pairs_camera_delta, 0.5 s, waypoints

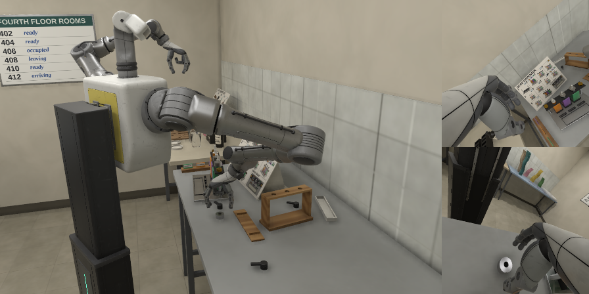R -5 235 1417, 3 96 29, -96 -6 28, 72, tips 11 7 134, 26 95 135, 6 95 136, -11 44 71. L -210 -379 1734, 3 96 29, -99 6 -9, 33, tips 14 -26 134, 25 -75 136, 7 -75 135, -11 -44 71. Base. Camera 1550, -3 -95 -30

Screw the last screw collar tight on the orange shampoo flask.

R: position x=+1 y=+32 z=+10 rotation rx=+0.0 ry=+0.2 rz=+0.2 grip=-14 thumb thumb_x=+2 thumb_y=+7 thumb_z=+0 index index_x=+0 index_y=-9 index_z=+0 middle middle_x=+0 middle_y=-8 middle_z=+0 ring ring_x=+0 ring_y=+0 ring_z=+0 | L: position x=+0 y=+1 z=+0 grip=+1 thumb thumb_x=+0 thumb_y=+1 thumb_z=+0 index index_x=+0 index_y=+0 index_z=+0 middle middle_x=+0 middle_y=-1 middle_z=+0 ring ring_x=+0 ring_y=+0 ring_z=+0 | base forward=+0 left=+0 turn_left=+0.0
